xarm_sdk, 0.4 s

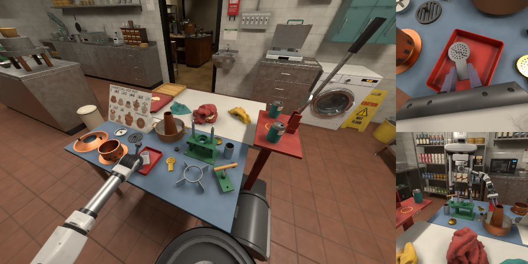R 690 388 40, 62 21 -76, 32 -95 0, 26. Base. Head 7 41. Camera 254 11 675, 75 9 -66, 12 -99 0
arm.set_servo_cartesian([690.4, 388.1, 40.1, -179.8, -40.9, 18.6])
arm.set_gripper_position(204)
base.move(0.0, 0.0, 0.0)
head.move(7.0, 41.0)

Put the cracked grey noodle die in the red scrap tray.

arm.set_servo_cartesian([690.4, 387.9, 16.5, -179.8, -41.1, 18.7])
arm.set_gripper_position(114)
